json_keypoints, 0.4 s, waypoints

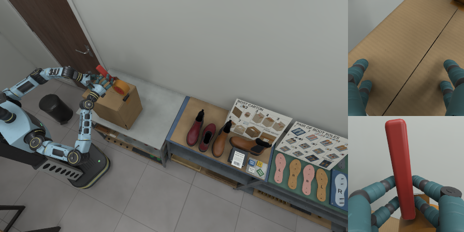R 626 -275 556, 96 29 -1, 26 -87 42, 15, tips 18 -18 131, 19 13 130, -19 17 130, -19 -14 130. L 593 -123 377, 51 -39 -77, -61 -79 0, 110, tips 18 63 131, 19 -63 131, -19 -63 131, -19 64 131. Base. Camera 352 -1082 1482, 33 30 -89, 66 -75 0
{"right": {"points": [511.0, -309.8, 556.8, 621.5, -260.3, 548.9, 630.6, -290.5, 563.6], "thumb": [18.2, -17.5, 130.6], "index": [18.6, 13.5, 130.2], "middle": [-18.6, 17.5, 130.3], "ring": [-18.6, -13.5, 130.2]}, "left": {"points": [531.6, -76.2, 469.4, 553.1, -174.7, 377.5, 632.3, -71.7, 377.5], "thumb": [18.5, 63.0, 131.4], "index": [18.6, -63.2, 131.0], "middle": [-18.6, -63.2, 131.3], "ring": [-18.6, 63.6, 131.0]}, "base": [0.0, 0.0, 0.000]}

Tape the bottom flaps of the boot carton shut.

{"right": {"points": [493.1, -245.9, 528.0, 605.9, -204.3, 520.9, 610.4, -219.3, 533.3], "thumb": [19.8, 12.3, 114.7], "index": [17.6, -27.5, 97.2], "middle": [-19.6, -29.1, 90.9], "ring": [-19.6, 26.4, 100.3]}, "left": {"points": [532.3, -74.9, 467.5, 553.4, -173.4, 375.5, 633.0, -70.8, 375.6], "index": [18.6, -63.1, 131.1], "middle": [-18.6, -59.7, 132.3], "ring": [-18.6, 62.5, 130.9]}, "base": [0.0, -0.1, 0.000]}
